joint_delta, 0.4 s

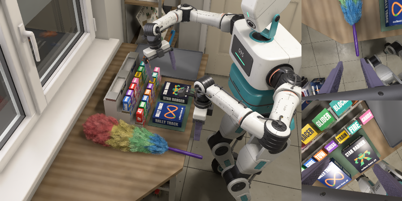R joints 83 49 -76 95 -81 102 -59, 436 -239 167, -21 11 -97, -94 -29 17, 128. L joints 99 54 -89 117 98 -94 37, 397 222 197, 0 0 -100, -45 -89 0, 50. Torso joints 353. Base. Camera 784 1121 1255, -15 -72 -67, -98 21 -1

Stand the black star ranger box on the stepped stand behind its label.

R409553515561551478196500 B500500500
